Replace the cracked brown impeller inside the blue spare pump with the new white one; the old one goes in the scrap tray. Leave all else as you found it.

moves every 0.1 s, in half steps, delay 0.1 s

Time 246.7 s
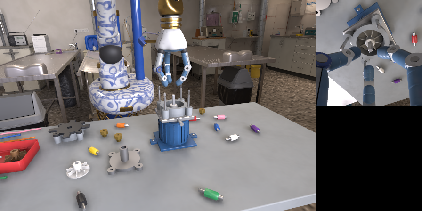C521 R507538399499600499577501564033t500475646i521512646m479512646e454456457

R452500506500514500500t500482500i516510500m483510500
R452500506500514500500t500482500i516510500m483510500
R452500506500514500500t500482500i517510500m483509500
R452500506500514500500t500482500i517509500m483509500
R450500506502516500500t500482500i516509500m484509500
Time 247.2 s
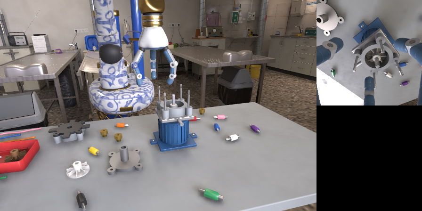C521 R494538401500600500584501554090t500446647i545526647m455526647e448452464

R450502506502516500500t500484500i515508500m485509500
R452502506500514500500i510506500
R454502507500514500500
R452504504500514500500
R452506504500514500500
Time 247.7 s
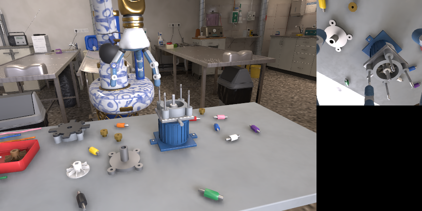C521 R481538403500600500591500541135t500425647i565538647m435538647e445449471

R452506506500514502500
R454510507502516502500
R454512507502516500500
R454514505500514500500
R454516507500514500500
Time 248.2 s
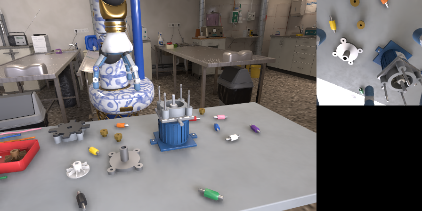C521 R467541404500600500597500526136t500425647i566538647m434538647e442447476

R454516507500514500500
R456518505500514500500
R456522505500516502500
R458522505500514502500
R458522505500514500500
